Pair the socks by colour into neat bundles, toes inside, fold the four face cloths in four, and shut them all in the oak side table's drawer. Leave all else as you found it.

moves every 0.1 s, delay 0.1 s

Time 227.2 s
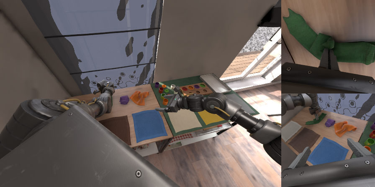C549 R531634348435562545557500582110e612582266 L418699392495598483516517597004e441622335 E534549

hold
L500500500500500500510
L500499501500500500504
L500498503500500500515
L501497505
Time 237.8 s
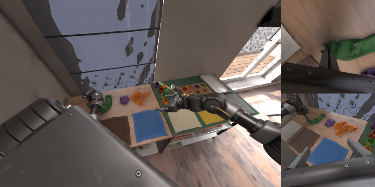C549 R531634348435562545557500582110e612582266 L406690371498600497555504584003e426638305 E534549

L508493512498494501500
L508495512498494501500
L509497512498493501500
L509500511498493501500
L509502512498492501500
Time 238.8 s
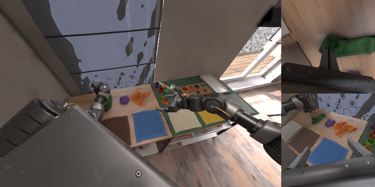C549 R531634348435562545557500582110e612582266 L415690384495599487532514594003e432631322 E534549

L506509508498492501500
L506511508498493502500
L504511507499493501500
L503510505499494501500
L502508503500496501500
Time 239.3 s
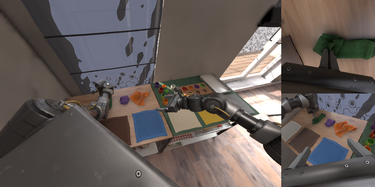C549 R531634347435562545557500582110e612582266 L417696388496599484519517597003e439626331 E534549

L502506501500497501500
L501503501
hold
hold
hold
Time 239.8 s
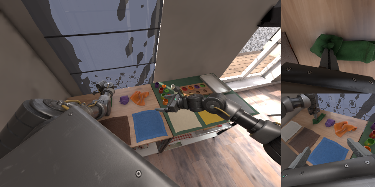C549 R531634348435562545557500582110e612582266 L418698388495598483516517597003e441625332 E534549

hold
hold
L499500500
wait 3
L500499500500500500510
L501499502500500499515
L502499504
L503498506500500500512
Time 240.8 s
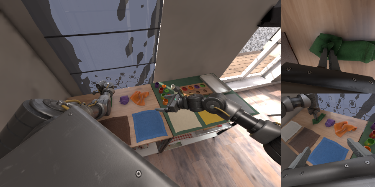C549 R531634348435562545557500582110e612582266 L418698389496598483516517597018e441624333 E534549

L503498508
L502498510
L501498510
L501498510500500500503
L501498507
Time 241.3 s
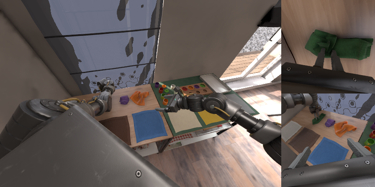C549 R531634348435562545557500582110e612582266 L419697394496598483516518597022e442620338 E534549

L501496503
L500494501
L499492501500500500503
L499491501
L499489501
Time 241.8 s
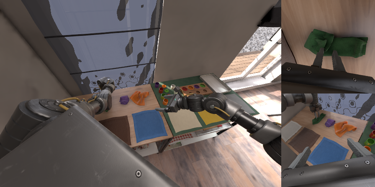C549 R531634348435562545557500582110e612582266 L419694395496598483516518597025e441619339 E534549

L500489500
L500490500
L500493500
L500495500500500500503
L501497500
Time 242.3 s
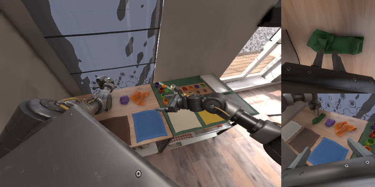C549 R531634348435562545557500582110e612582266 L419689395495598483516518597025e440619338 E534549

hold
hold
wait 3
L499498501502498499500
L499496502503496499503
L499493505505493499500
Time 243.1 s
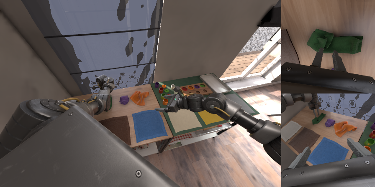C549 R531634347435562545557500582110e612582266 L419688396497599485513515598028e439620338 E534549

L499489508507490499507
L497486512509488499500
L496484515510487499500
L496481518510487500500
L496480519509488501503
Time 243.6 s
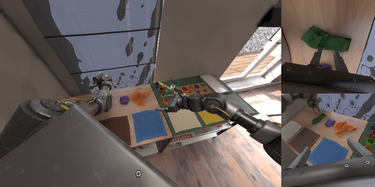C549 R531634348435562545557500582110e612582266 L418681402500600500493500600035e440620337 E534549

L496480520507489501500
L496480520506491501500
L496484516505493501500
L497489512504495501500
L499495506
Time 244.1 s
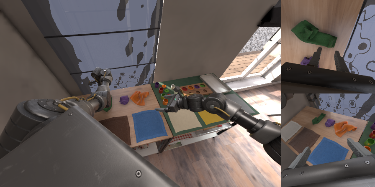C549 R531634348435562545557500582110e612582266 L416673411498599510478490597038e441616341 E534549

hold
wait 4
L501500500
hold
hold
hold
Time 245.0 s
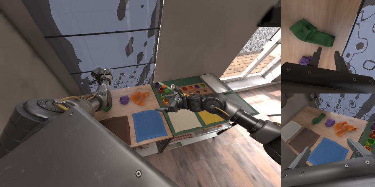C549 R531634348435562545557500582110e612582266 L416672412498599511478489597038e441615342 E534549

R500502500 L500502499
R500508500e500508500 L500508499e500509500
R500516500e500517500 L500516500e500518500
R500524500e500524500 L500524500e501523500
R500528500e499525499 L500528501e503522500
R500526499e499524500 L501526500e502522500
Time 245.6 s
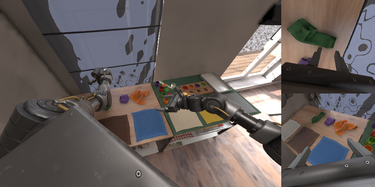C549 R531635348435562545557500582110e612584266 L416673412498599511478489597038e442617342 E534549

R500522500e500523500 L500522500e501522500
R500519500e500521500 L499519500e499522500
R500520500e500521500 L499519500e499522500
R500515500e502517501 L500515500e497521500
Re502510501 L500508500e497513500
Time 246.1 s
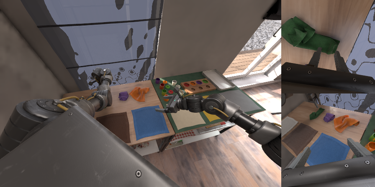C549 R531636348435562545557500582110e612584266 L416673412498599511478489597038e442617342 E534549

R500501499 Le499504500
R500499499
hold
hold
hold
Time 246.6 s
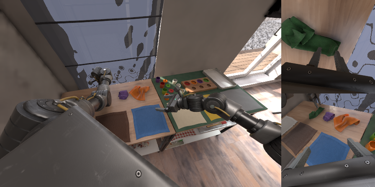C549 R531634348435562545557500582110e612583266 L416672412498599511478489597038e441616342 E534549

L500502502499501500500
L499503503498501500500
L497506506496501499500
L496508508494502499497
L497510507494502499500
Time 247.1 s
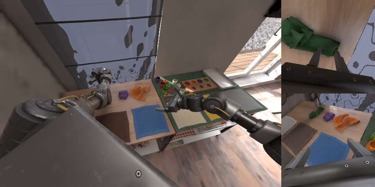C549 R530634348435562545557500582110e612583266 L415674414498600506479494598038e441610347 E534549

L499512505495502499500
L500513503497501499500
L500512502
L500511501
L500508500
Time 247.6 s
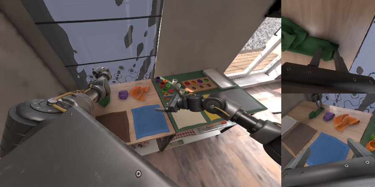C549 R531634348435562545557500582110e612583266 L415680416500600500482500598035e439604351 E534549

hold
hold
L500500500
hold
hold
